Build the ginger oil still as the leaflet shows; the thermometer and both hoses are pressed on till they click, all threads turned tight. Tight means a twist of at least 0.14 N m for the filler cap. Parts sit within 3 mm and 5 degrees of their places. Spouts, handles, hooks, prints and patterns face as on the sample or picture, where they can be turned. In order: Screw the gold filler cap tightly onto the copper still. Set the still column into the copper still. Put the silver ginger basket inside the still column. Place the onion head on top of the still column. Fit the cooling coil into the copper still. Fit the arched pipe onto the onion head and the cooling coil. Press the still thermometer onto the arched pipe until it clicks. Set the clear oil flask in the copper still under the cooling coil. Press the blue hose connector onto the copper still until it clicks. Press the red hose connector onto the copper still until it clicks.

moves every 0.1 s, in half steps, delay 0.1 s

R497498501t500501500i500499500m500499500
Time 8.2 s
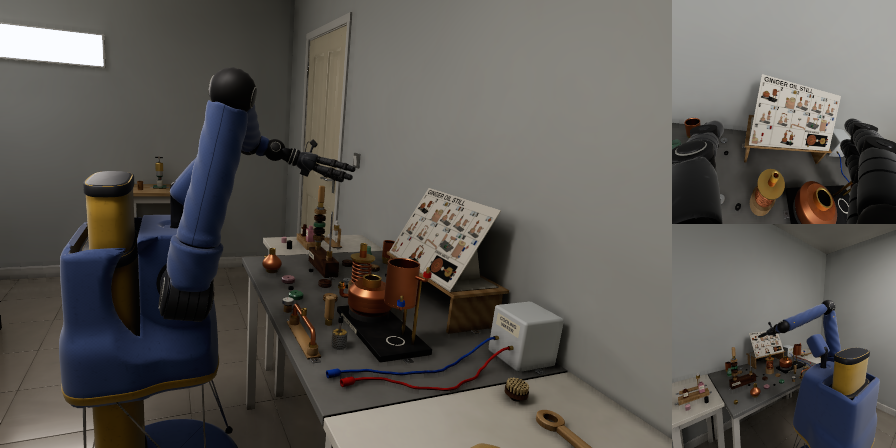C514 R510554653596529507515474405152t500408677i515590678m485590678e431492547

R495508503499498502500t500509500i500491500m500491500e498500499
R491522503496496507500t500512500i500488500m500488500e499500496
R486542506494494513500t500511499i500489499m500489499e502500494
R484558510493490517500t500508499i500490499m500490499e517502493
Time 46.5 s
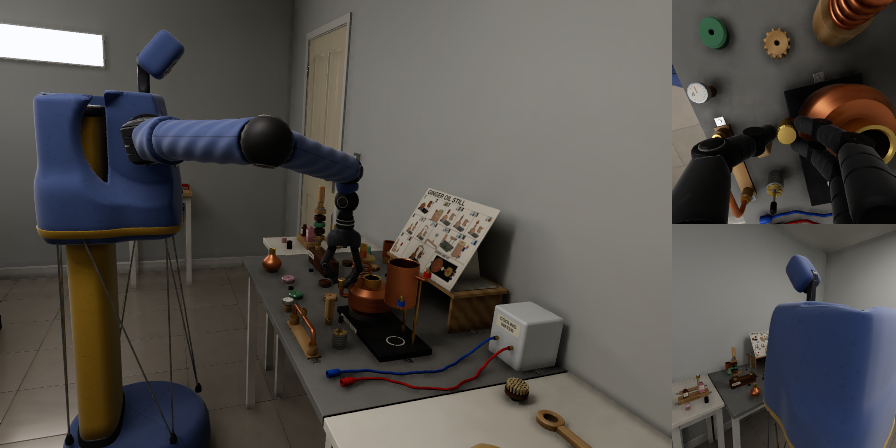C514 R512633594500600500599500513020t500479675i515523678m485520678e460518505

R500498500500406500500t500493501m500508500e500492500
R501498498501404498500m500505500
R502494501501404498500
R500496500498406499500e503494503
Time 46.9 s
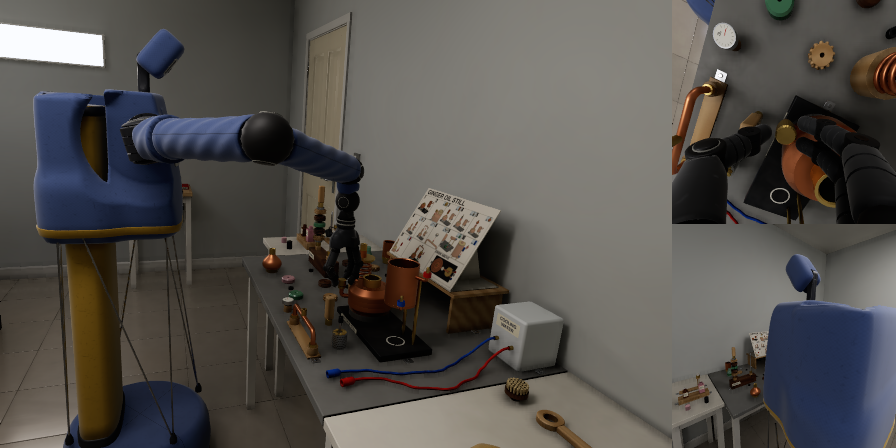C514 R512633593500600500574500567032t500472676i515527678m485527678e459516505

R499498502498406499500
R499498502501404498500e501490504
R499498502501404498500
R499494502498406499500
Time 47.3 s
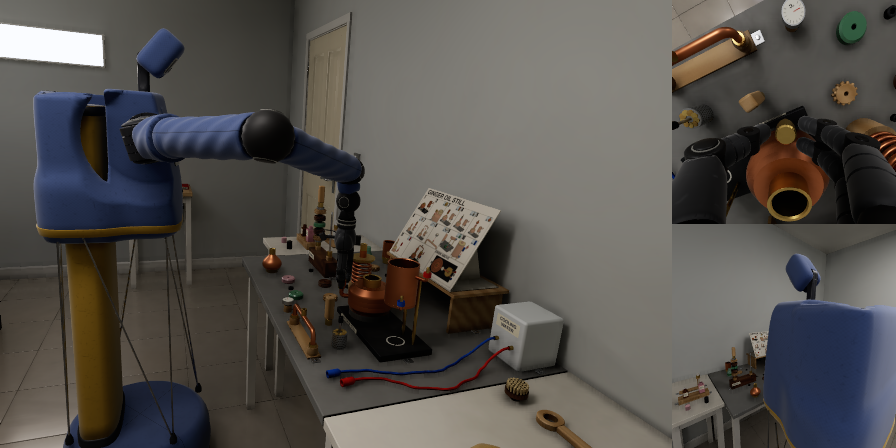C514 R513633593500600500503500600034t500471676i515527678m485528678e460514505

R499496504498406499500e505494506
R501496504500406500500
R501496504501406498500e501494503
R499496504501404498500
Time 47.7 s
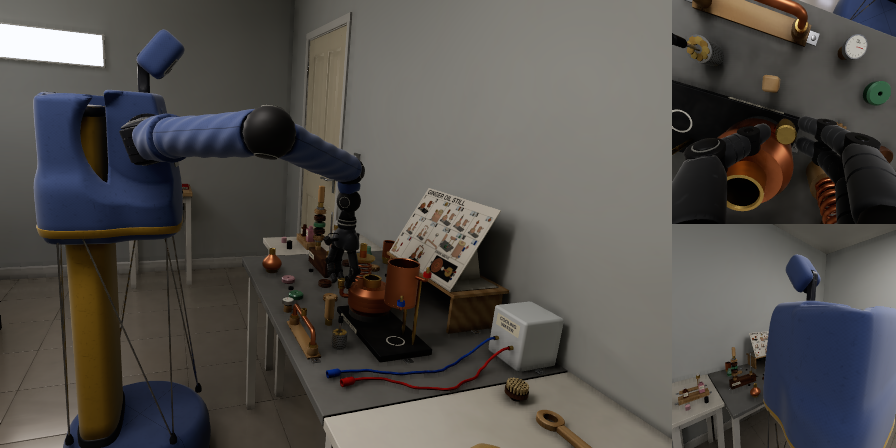C514 R513633593500600500444500583034t500471676i515528678m485528678e460513506

R497498503501404498500e503494505
R497498503498406499500
R496496505499406497500e504492508
R496496505501404498500
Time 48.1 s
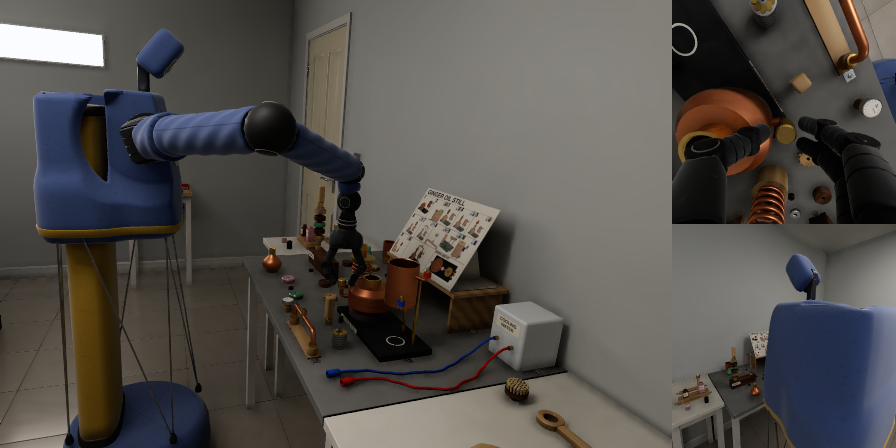C514 R513633594500600500402500518034t500471676i515528678m485528678e461511507

R497496503500406500500e499490502
R495496503500406500500
R495496503500404500500
R495496503501404498500e501494503
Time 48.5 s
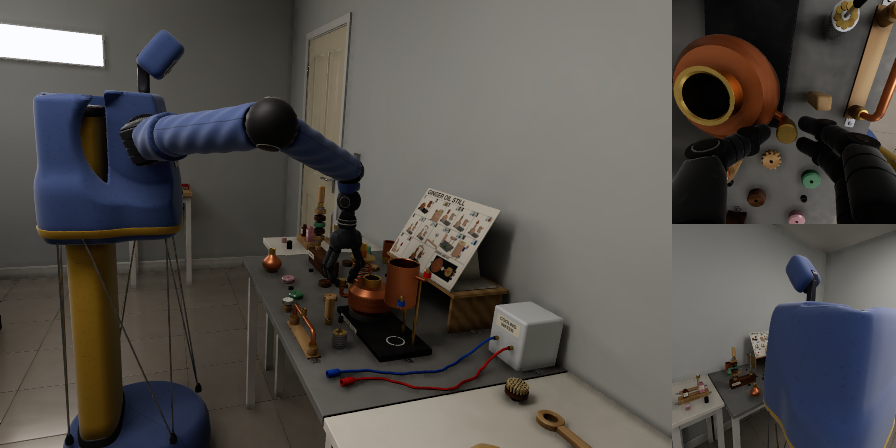C514 R513633595500600500414500449034t500471676i515528678m485528678e461508508

R495498503501406498500
R493496502501406498500e501490504
R493498502498406499500
R496494501499406497500
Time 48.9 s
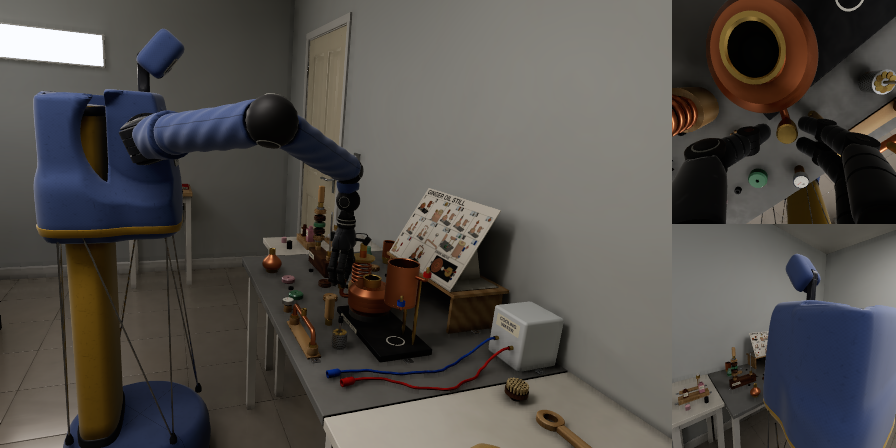C514 R513633595500600500468500405034t500471676i515528678m485528678e461506509

R494498500500406500500e499492502
R494498498500404500500
R496496499501408498500t500504500i500496500m500496500
R496496499501424498500t500507500i500493500m500493500e496514492
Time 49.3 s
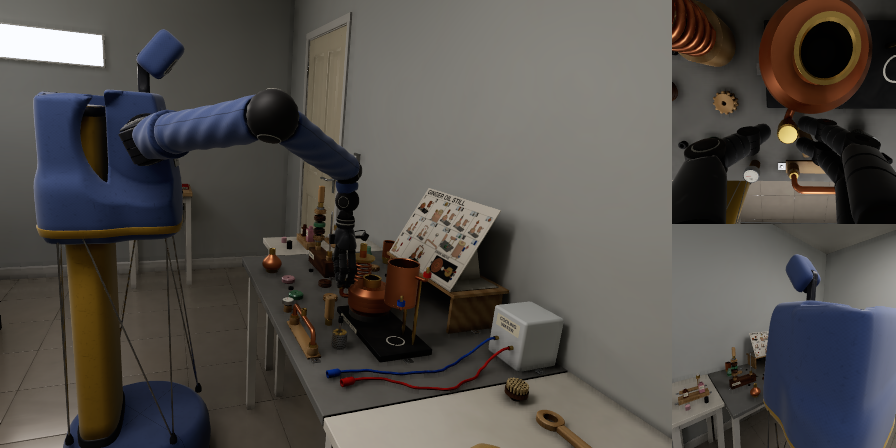C514 R512633595500600500538500408034t500471676i515528678m485528678e461504510

R498496499500444500500t500511497i500492498m500492498e500522494
R497496501500470500500t500502500i500498500m500498500
R497496501500488500500t500503501i500502501m500497501
R496498501500498500500t500507498i500494499m500495499
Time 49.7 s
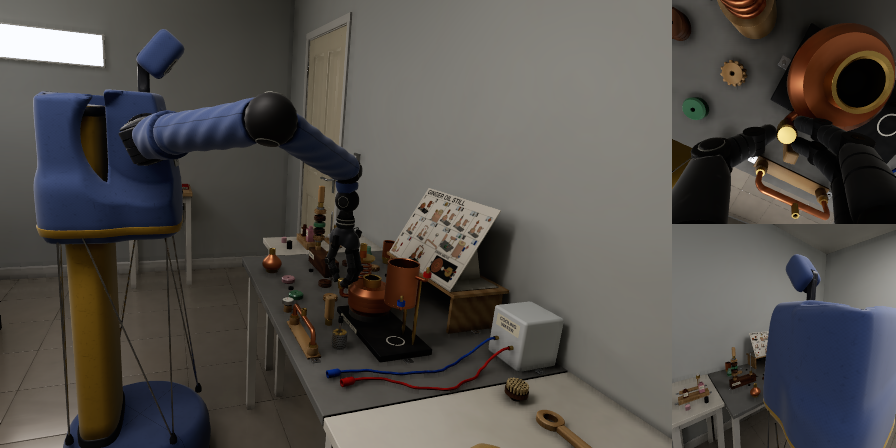C514 R512633594500600500573500432020t500479675i515522677m485521677e461506508

R497496501500512500500t500524489i500481493m500482493
R499496504500548500500t500536478i500469486m500471486
R499496504500580500500t500535479
R499494504500594500500t500536479i500469486m500472487e502510501
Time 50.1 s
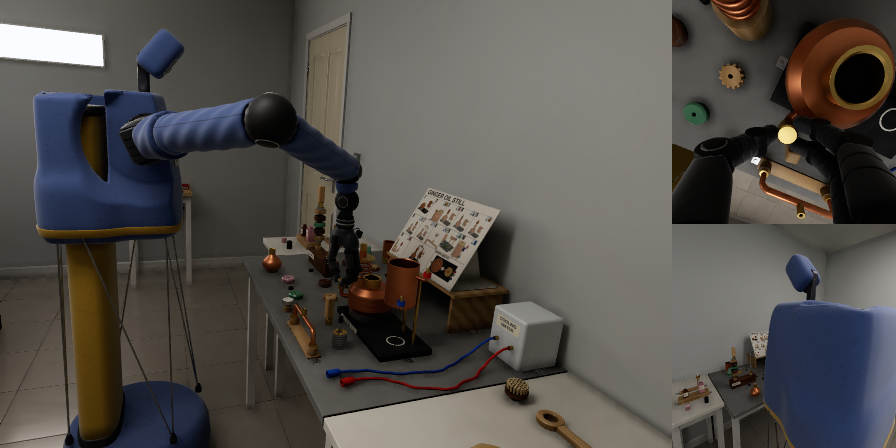C514 R512633594500600500563500422014t500482675i515520677m485518676e461507508

R499494502500598500500t500536479m500471487
R499494502500598500500
R499494502500598500500e501510498
R500494500499598502500
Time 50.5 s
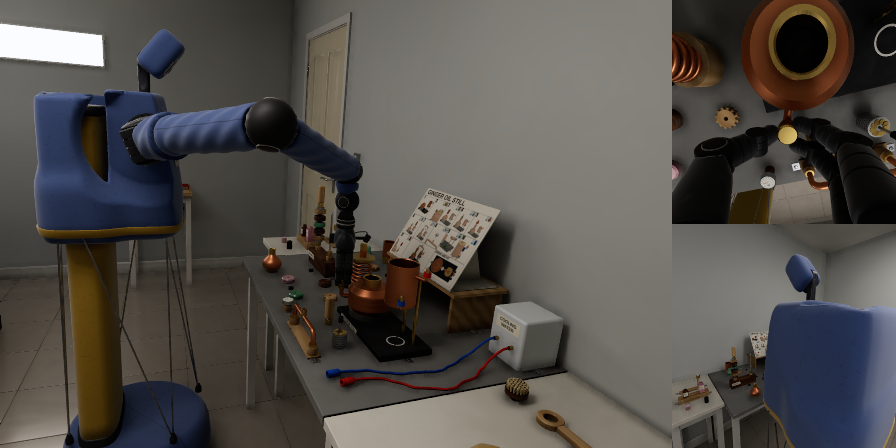C514 R513633595500600500497500400013t500483674i515520677m485518676e461509508

R500494500499596502500t500535480m500473487
R498494499500596500500e497510495
R498494499500594500500t500534481i500471487m500473488e499500497
R498494499500594500500e499500497
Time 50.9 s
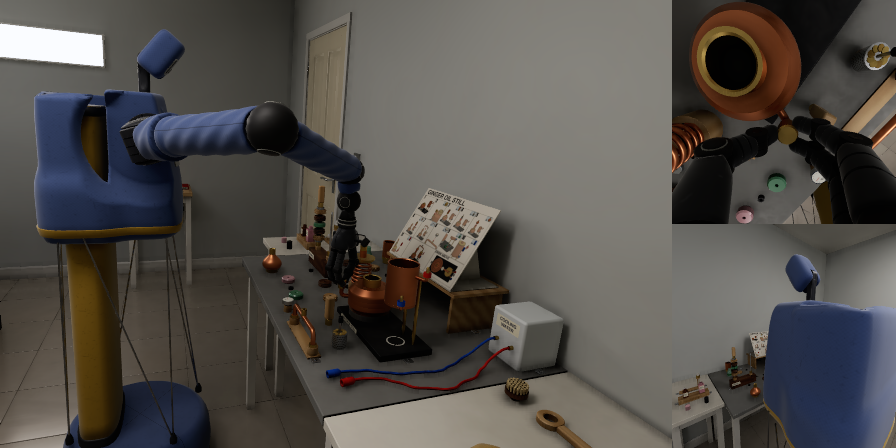C514 R513633595500600500431500427013t500483674i515520677m485518676e461511508

R498494499500596500500
R496494499500596500500t500533481m500474488e497510495
R496494499500596500500t500533482
R496494499500598500500i500472487e497510495
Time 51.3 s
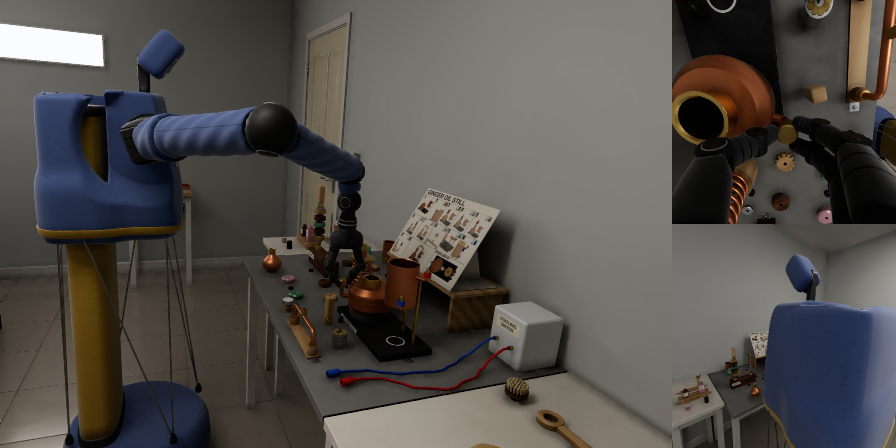C514 R514633594500600500400500490014t500482674i515520677m485518677e461511507

R496494501500598500500
R494494500500596500500
R494494500502596501500e495508494
R494494500502596501500
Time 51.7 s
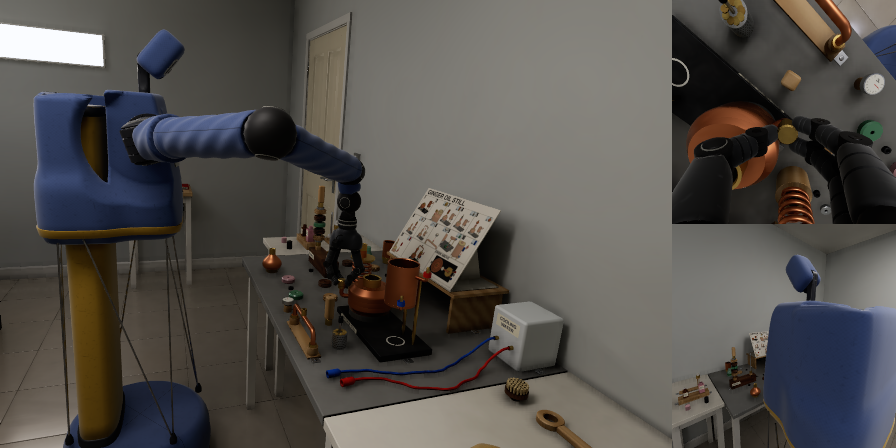C514 R514633593500600500419500559014t500482675i515520677m485518677e461514506

R493494502499598502500m500475489
R493494502499598502500e501512498
R493494502502596501500
R492494504502596501500e497512495
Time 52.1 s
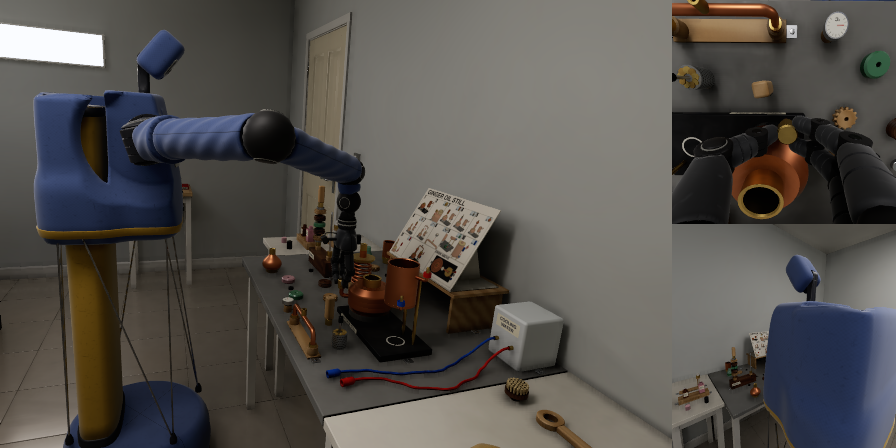C514 R513633593500600500479500598014t500482675i515520677m485518677e460515506

R494494505500596500500t500532483
R494494505500596500500e499506497
R494494505502598501500
R494494505502598501500
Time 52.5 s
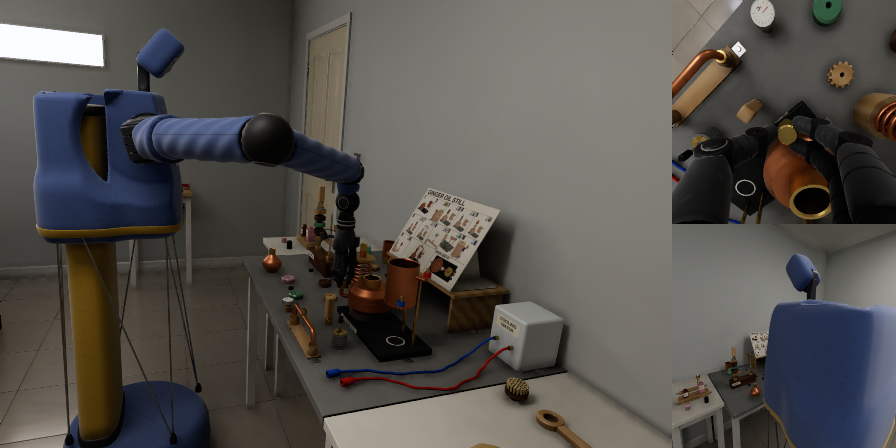C514 R512633593500600499549500587014t500482675i515520677m485518677e460517505

R496494505502598501500e499510497
R496494505500596500500
R496494505500596500500e500504500
R498494506502586501500
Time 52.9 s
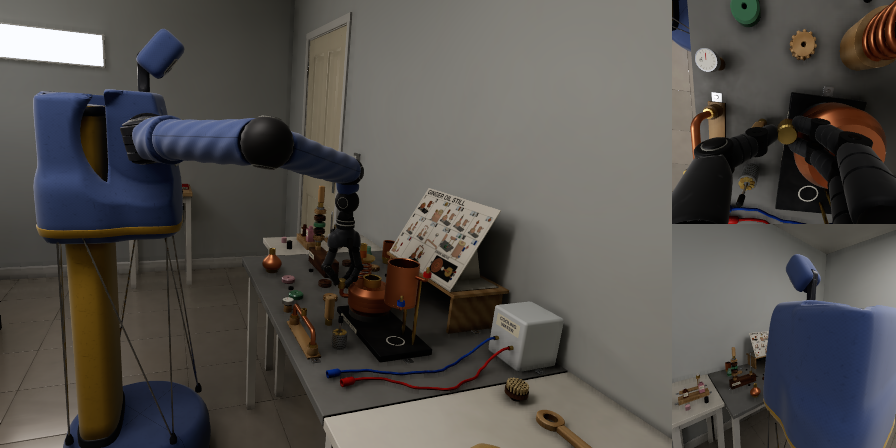C514 R512633593500600500594500533014t500482675i515520677m485518677e460519505

R499494504502550501500
hold
hold
R499494504501500498500t500529485i500475489m500478490e498492499
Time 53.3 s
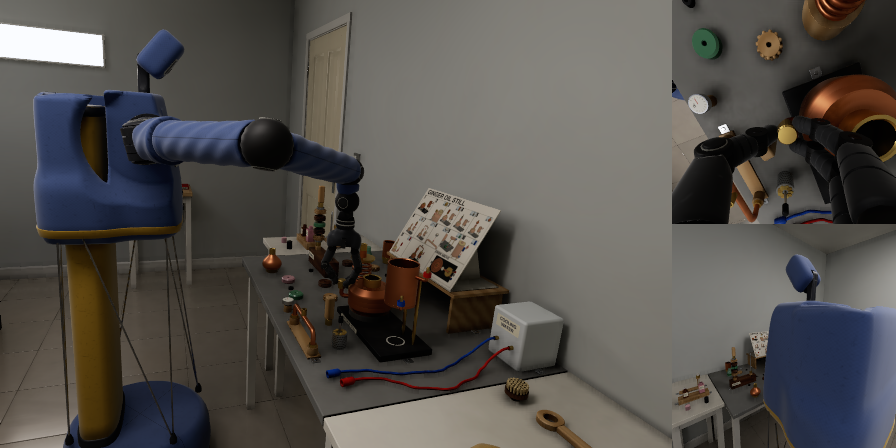C514 R512633594499600500600501493014t500482675i515520677m485518677e460520504

Rt500513494i500488496m500490496e499486502
R499494502501494498500t500499500i500501500m500500501
R499492502500482500500t500498500i500501500m500501500e501488503
R497494501500450500500t500498500i500503500m500503500e501488503
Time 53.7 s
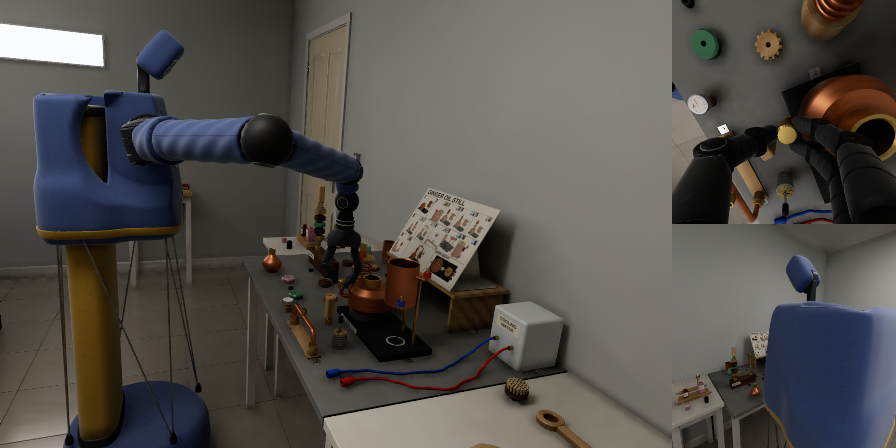C514 R512633594500600500600500494016t500480675i515520678m485518677e460517505

R497496501501420498500t500498499i500503499m500504499
R498496499501406498500t500495500i500506500m500507500e498496499
R499496497498406499500t500493501m500507501
R501496498498406499500e501492503
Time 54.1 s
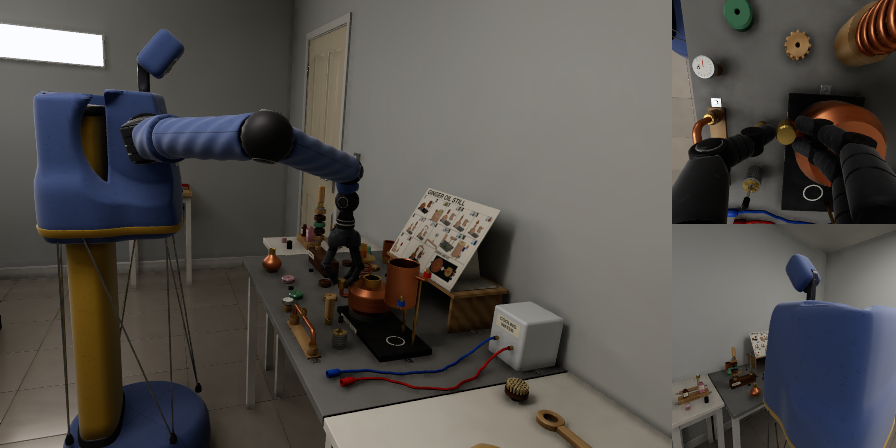C514 R512633594500600501594500535023t500477675i515523677m485522677e460515505

R500498500501404498500
R499496502501404498500e499490502
R499496502498404499500
R501496503498404499500
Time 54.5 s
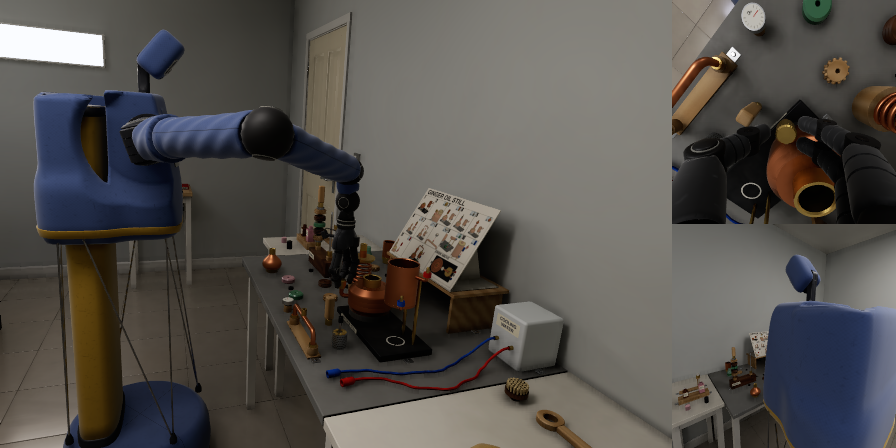C514 R513633593500600501548500588034t500471676i515527677m485528678e460513505

R499498502500404500500e501494503
R499496502501406498500
R499494502501406498500
R499498504500408500500
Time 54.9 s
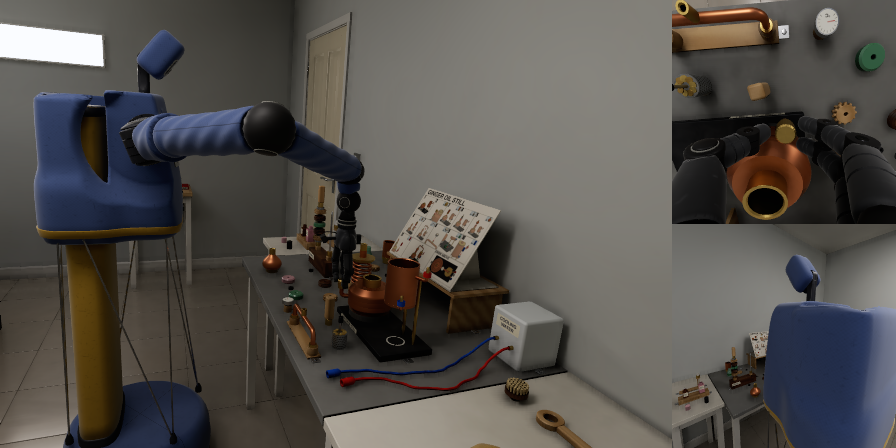C514 R513633593500600500478500598034t500471676i515527678m485528678e460511507

R499498504498408499500
R499498504499406497500
R499496504501406498500
R497496503500406500500e501492503
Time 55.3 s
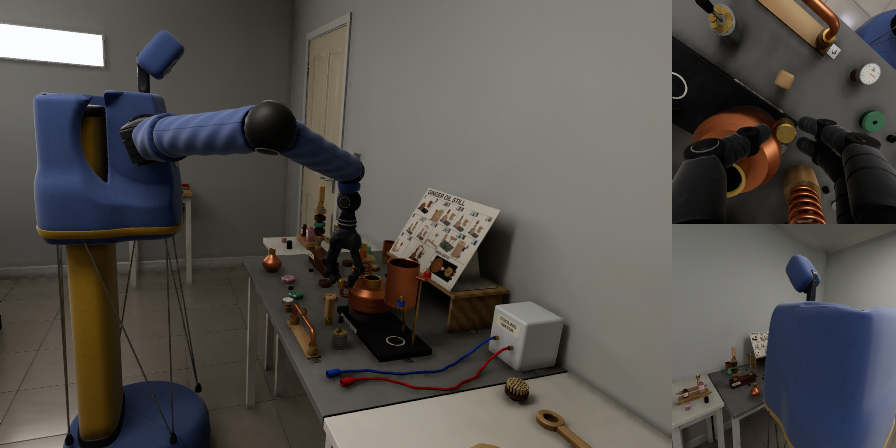C514 R513633594500600500416500554034t500471676i515527678m485528678e461510507

R497496503500404500500
R496496505501404498500
R496496505501404498500e501492503
R495496503499406497500
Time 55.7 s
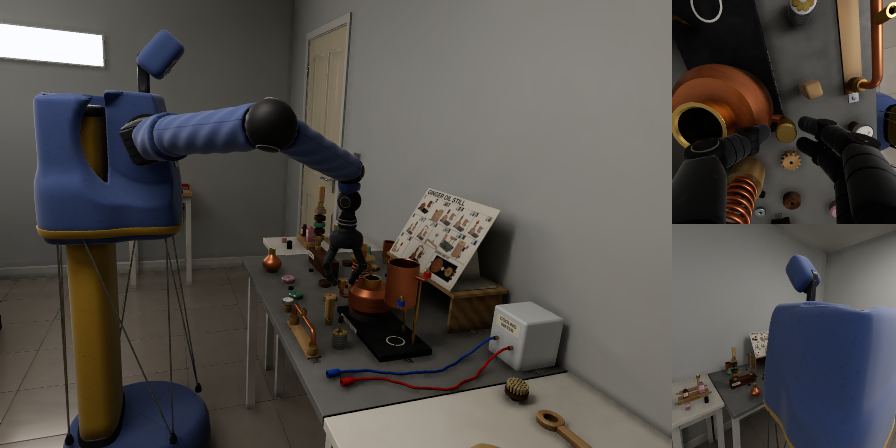C514 R513633594500600500400500494034t500471676i515527678m485528678e461509508

R495496503499406497500e501486504
R495498503500404500500
R495494503500404500500
R493496502500406500500e501494503
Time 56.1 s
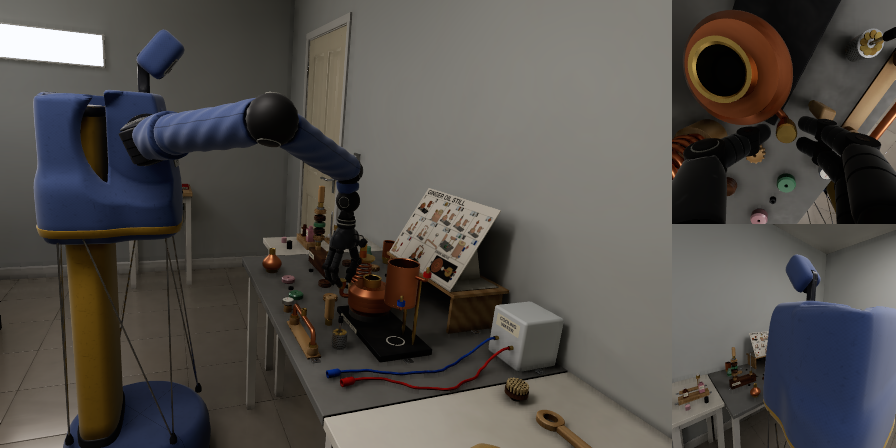C514 R513633595500600500429500430034t500471676i515527678m485528678e461506509

R494498500501406498500
R496496501501404498500e501492504
R496498501499404497500
R496496501499404497500e501490504
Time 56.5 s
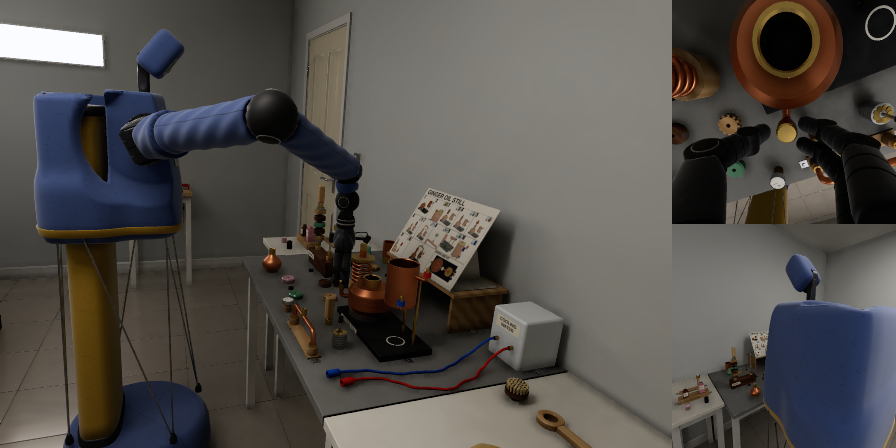C514 R512633595500600500501500400034t500471676i515527678m485528678e461504510

R496496499500408500500t500503500i500497500m500496500
R496496499500422500500t500510500i500490500m500489500e498514493
R498496499500442500500t500509498i500493499m500492498
R496498499500466500500t500501501i500499501m500498500
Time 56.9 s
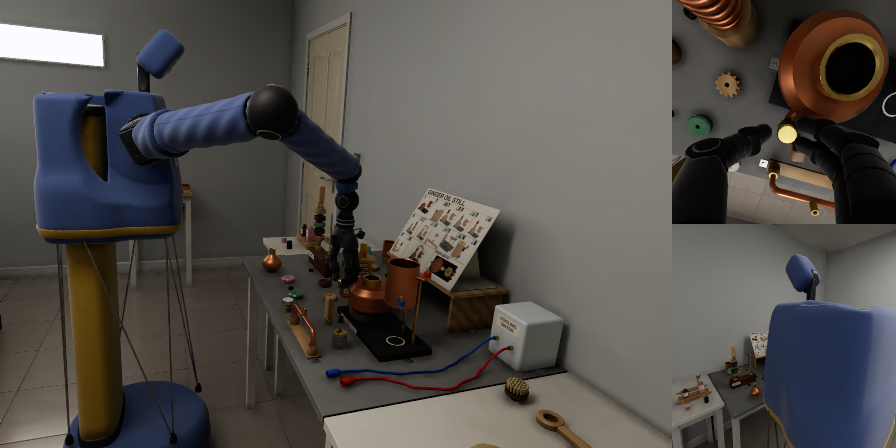C514 R512633595500600500562500422027t500475676i515524678m485524678e461503510

R497496501500486500500t500501500i500498500m500498500
R497496503500498500500t500518493i500485495m500485495
R497496503500510500500t500534482i500472488m500473488
R497498503500544500500t500537478i500469485m500469485
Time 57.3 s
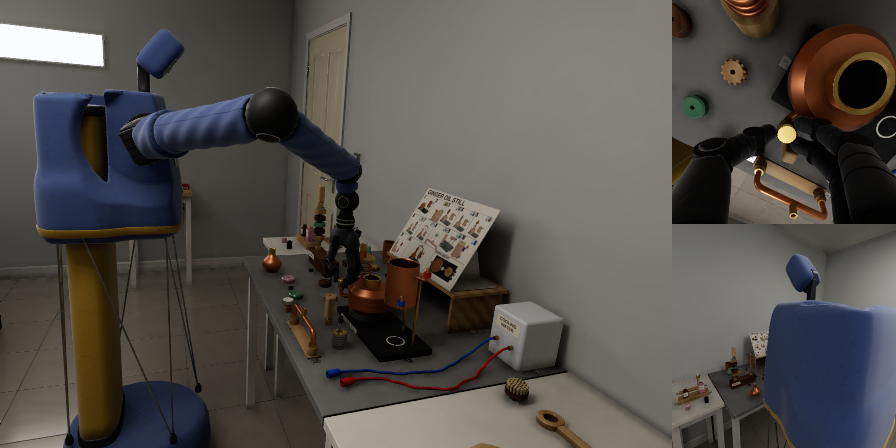C514 R512633594500600500574500433017t500480675i515521678m485520678e461503509

R499496504500576500500t500532482i500473487m500472487
R499496502500592500500t500533481i500471487m500470487
R499496502500596500500t500535480i500470486m500470486
R499496502500596500500e501512498
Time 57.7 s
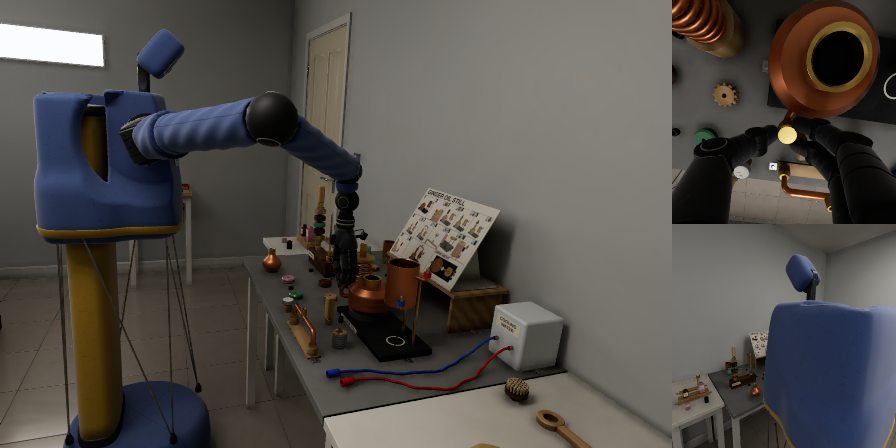C514 R512633595500600500535500406014t500482675i515519677m485518677e461506509

R499496502502596501500
R497496501502596501500t500534481i500471487
R497496501502596501500e501514498
R497496501499596502500
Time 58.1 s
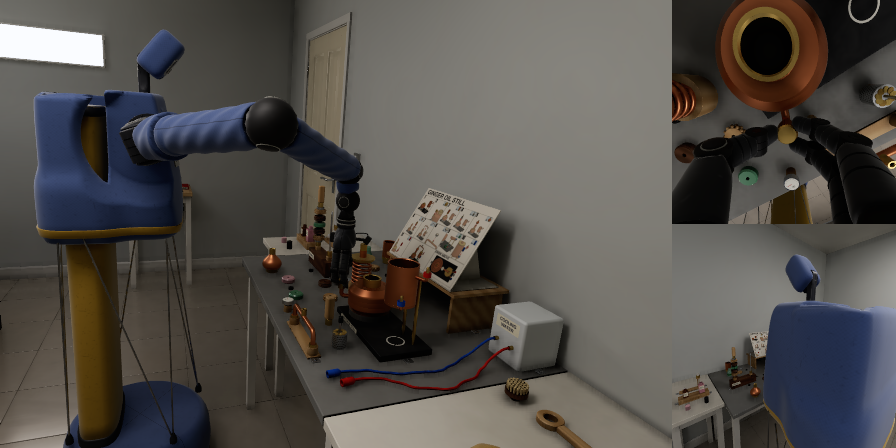C514 R513633595500600500473500404014t500482675i515519677m485518677e461509508

R497496501500596500500e501512498
R497496501500594500500t500533481i500472487m500473487
R498496499502594501500e495504494
R496496499502592501500e497500497
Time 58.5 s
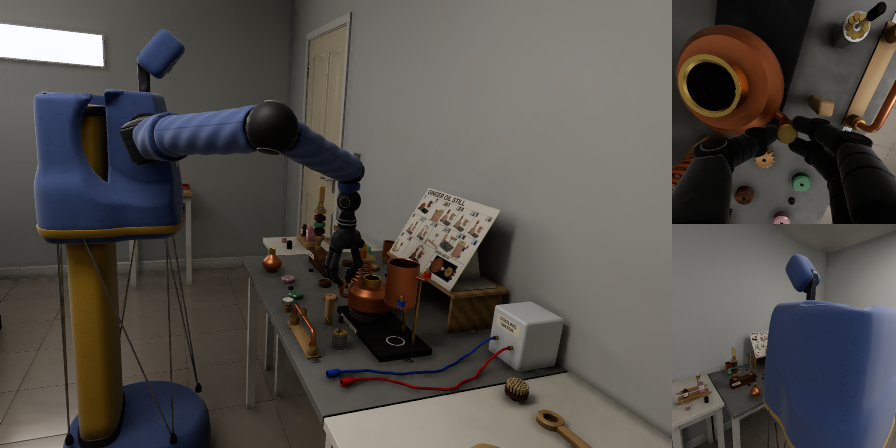C514 R513633594500600500412500453014t500482675i515519677m485517677e461511508

R496496501500586500500
R496496501500558500500
R495496503
hold
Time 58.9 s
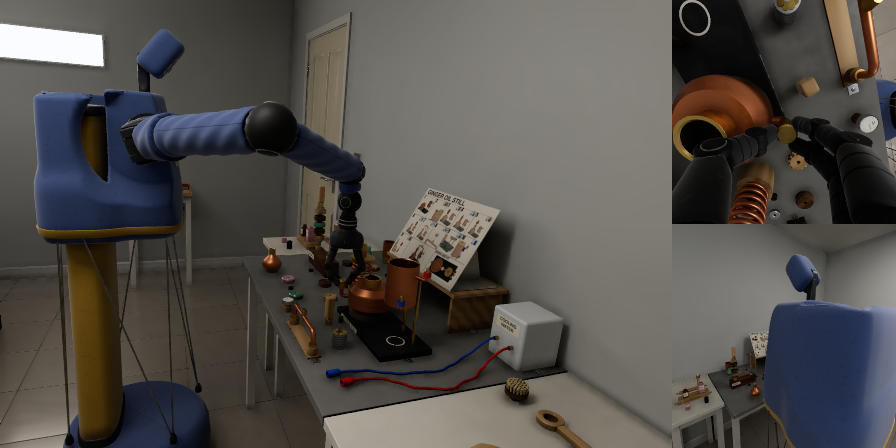C514 R514633594499600500401499510014t500482675i515519677m485517677e461511507

hold
R495496503501518498500e498498499
R495496503500536500500
R495496503500542500500
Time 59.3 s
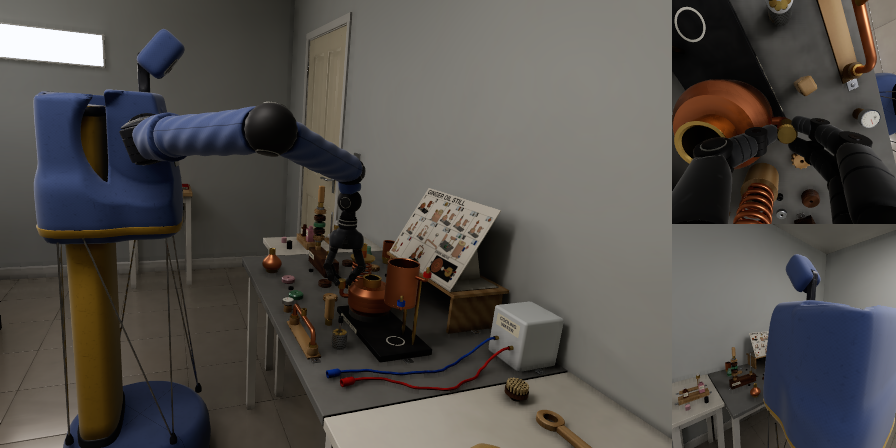C514 R514633594500600500401500517014t500482675i515519677m485517677e461511507

R495496503500542500500
R495496503500542500500
R495496503500542500500
R495496503498542499500
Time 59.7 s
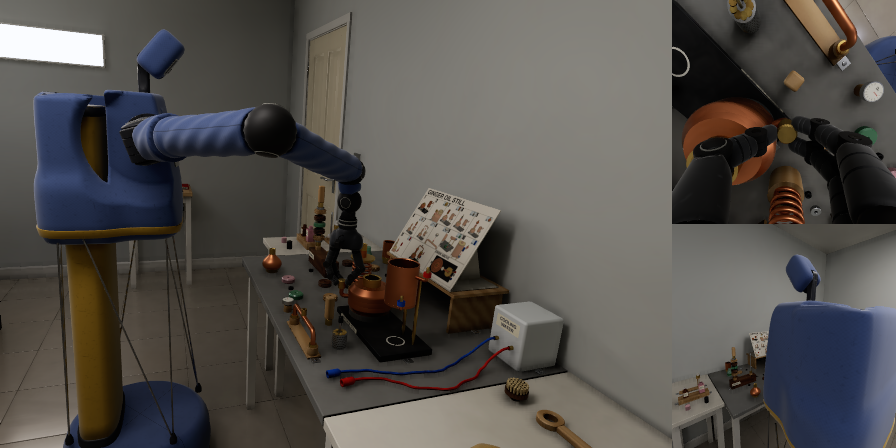C514 R514633594500600500410499544014t500482675i515519677m485517677e461512507

R495496503498542499500e502504501
R495496503500542500500
R495496503500542500500
R495496503500542500500e499504497
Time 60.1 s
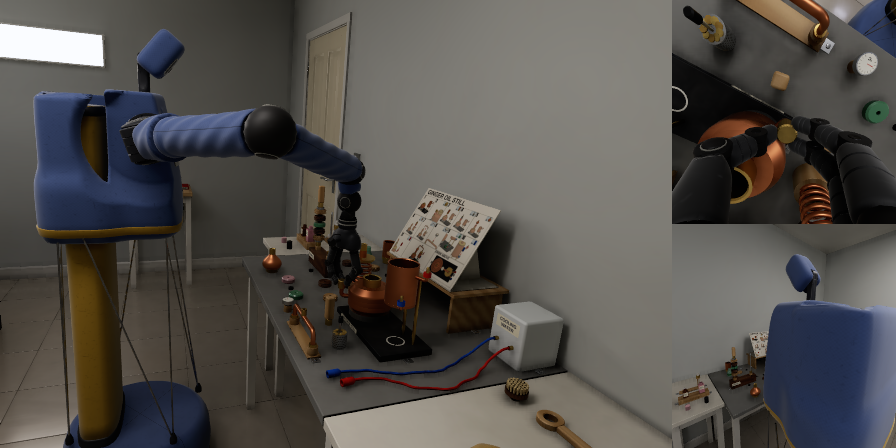C514 R514633593500600500428500570014t500481675i515519677m485517677e461513506

R495496503500540500500
R497496503501532498500
R497496503501522498500
R497496501500496500500
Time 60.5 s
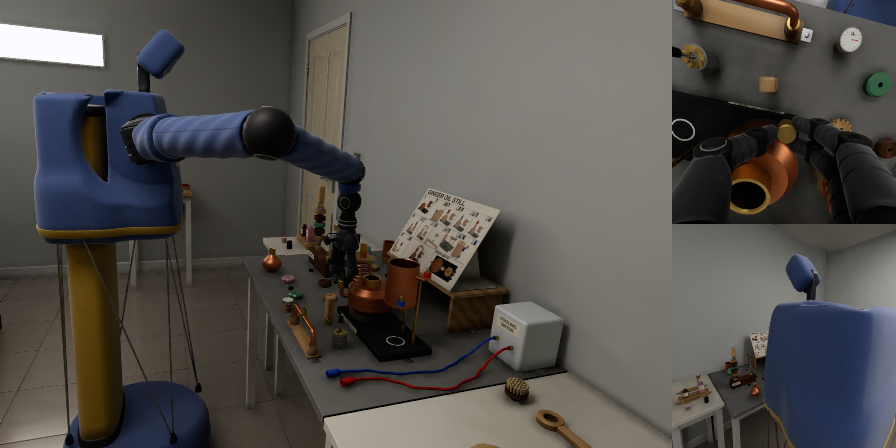C514 R513633593499600500452499588014t500482675i515518677m485517677e460514506

hold
hold
hold
hold
R497496501498506499500
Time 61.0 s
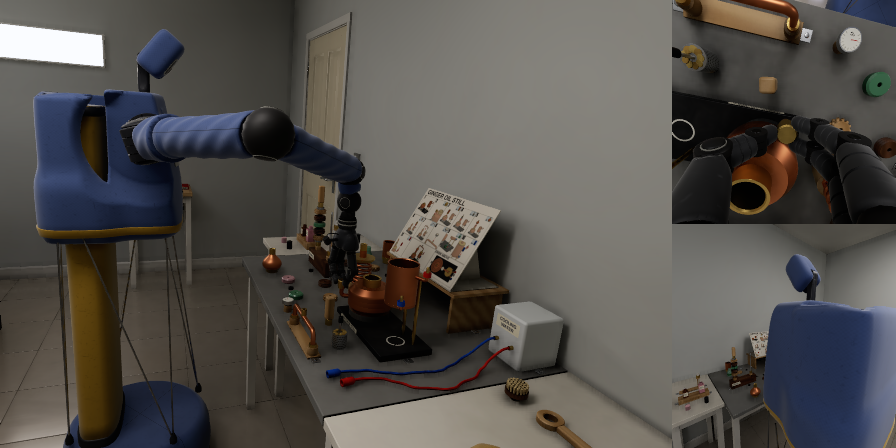C514 R513633593499600501452499588014t500482675i515518677m485517677e460514506

R497496501498512499500i500474488
hold
hold
hold
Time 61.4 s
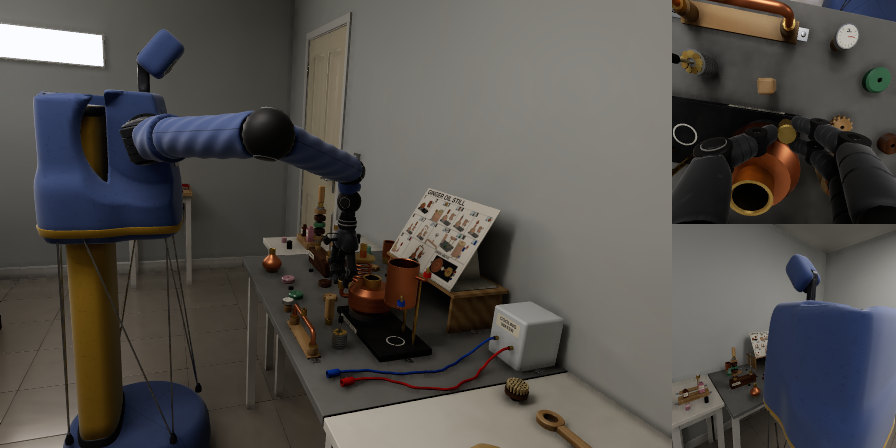C514 R513633593499600500456499590014t500482675i515518677m485518677e460514506

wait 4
Rt500518493i500486495m500485495
Rt500499500i500499500m500499500
Rt500499500i500501500m500501500
R497496501t500498500i500502500m500502500
R497496501500502500500t500498499i500503499m500503499
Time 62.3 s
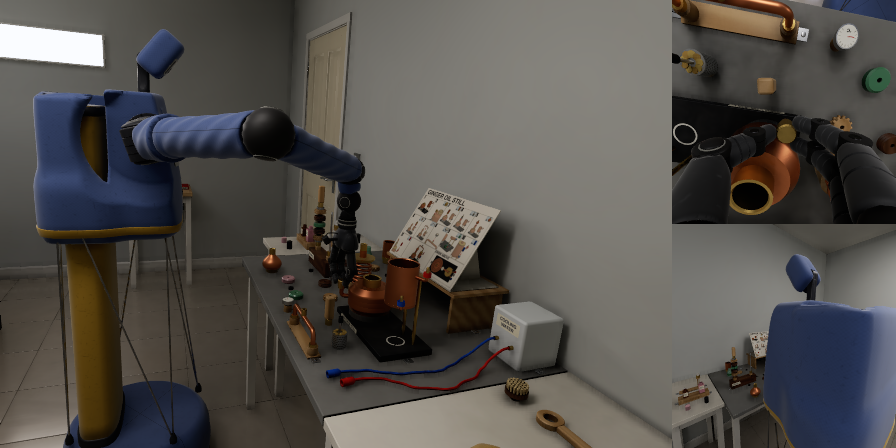C514 R513633593500600500456500590018t500479675i515521678m485520677e460514506

Rt500495500i500504500m500505500
Rt500494500i500505500m500506500
Rt500495501m500505501
R497490501t500497501i500503501
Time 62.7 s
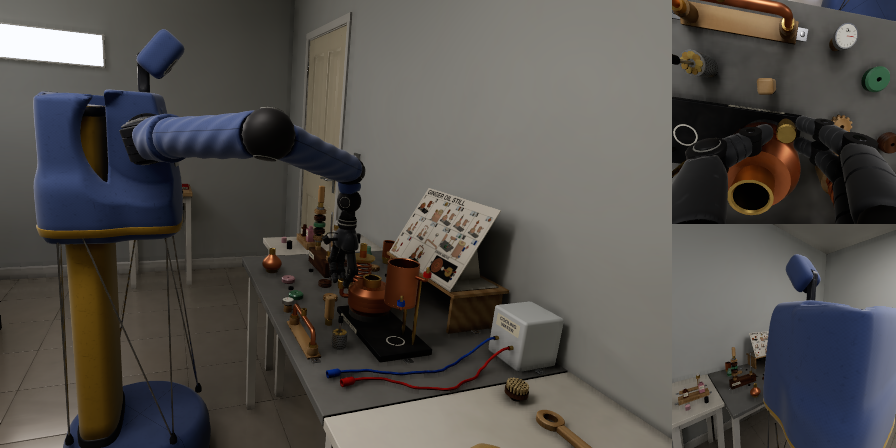C514 R513633593499600500457499590029t500474675i515525677m485525677e460514506

R497480501
R497466501t500499501
R497452501
R497450501e493482496
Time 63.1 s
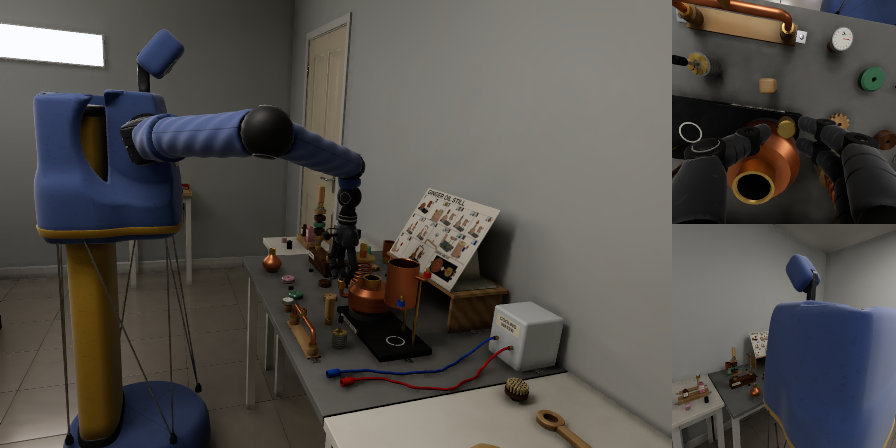C514 R513628593500600500457500590033t500471676i515527678m485527678e459513505

R496456501e496476501
R497468501e497480501
Re499488502
R497496501
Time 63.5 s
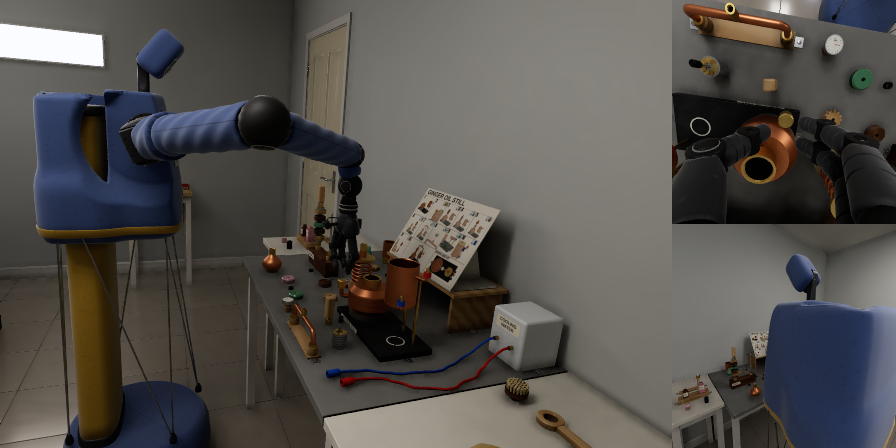C514 R513620593500600500457499590033t500471677i515527678m485527678e458508505

hold
hold
R497496501500460500500
R497496501501422498500
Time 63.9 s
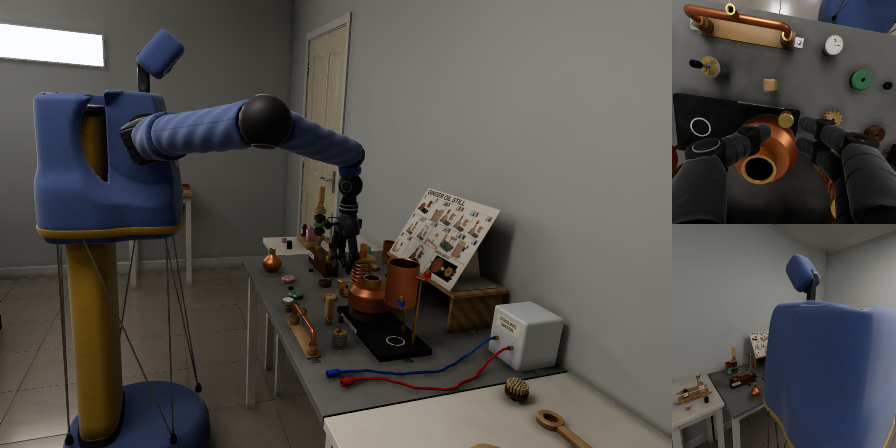C514 R513620593499600500454499589033t500471677i515527678m485527678e458507505

R497496501501408498500e498492499
R497496501501406498500
R497496501499406497500
R497498501498406499500e503498503
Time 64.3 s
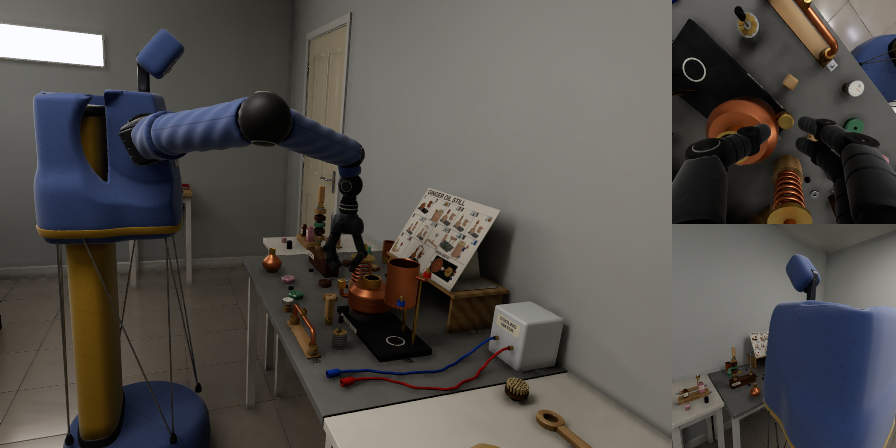C514 R513620593500600501408499539033t500471677i515527678m485527678e458506505

R497498501500406500500
R497498501501406498500e499494502
R496498501501406498500
R497494503501406498500e499492502
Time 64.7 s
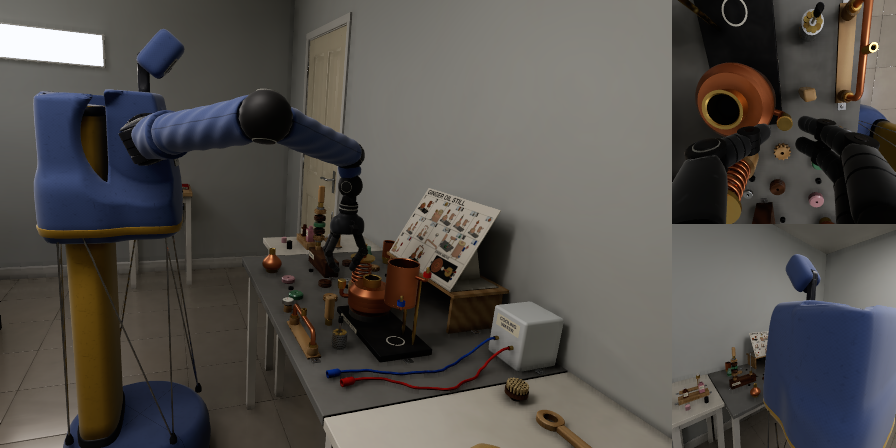C514 R513621593499600500402499478033t500471677i515527678m485527678e458504506

R497496501500406500500
R497496501500406500500e499490502
R497498501501406498500
R497496501501406498500
